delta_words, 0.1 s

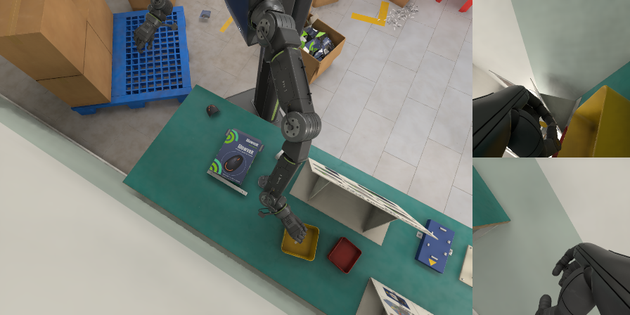R -408 802 743, -42 87 -23, -39 -41 -83, 18, tips 14 18 90, 14 61 91, 5 37 62, -9 34 55, -18 33 50. L 240 915 -31, 59 70 -40, -24 63 74, 0, tips 13 -34 90, 16 -41 91, 6 -38 52, -9 -36 47, -18 -35 43. Base. Camera 1776, -1 95 30, 100 1 0

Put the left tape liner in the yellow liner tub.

R right 0 tipaway 0 close 1t500500500i500500500m500500499r500500500l501500499 L right 8 down 17 near 9t503492496i502507495m500500501r500500500l500500500 B500500500
